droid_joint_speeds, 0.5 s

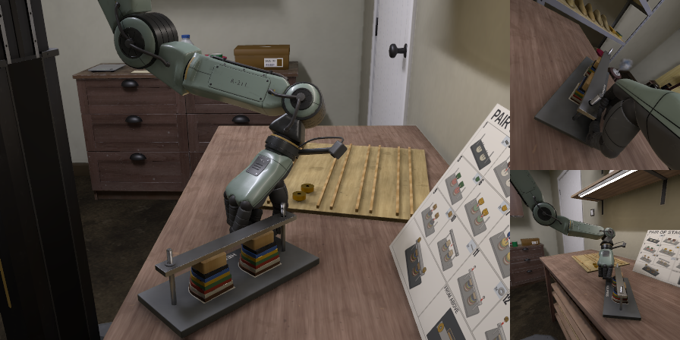R joints 7 20 58 -32 -98 121, 517 -170 15, 0 0 -100, -60 -80 0, 1, tips 22 40 129, 24 68 131, 8 52 86, -13 48 77. Torso joints 826. Base. Camera 737 -925 452, -27 90 -35, 96 28 -2

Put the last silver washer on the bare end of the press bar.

[-0.01, -0.08, 0.25, -0.04, -0.10, -0.16, 1.00, 0.000, 0.000, 0.000, 0.000, 0.000, 0.000, 0.000, 0.000, 0.000, 0.000, 0.000, 0.000, 0.000, 0.000, 0.000, 0.000]
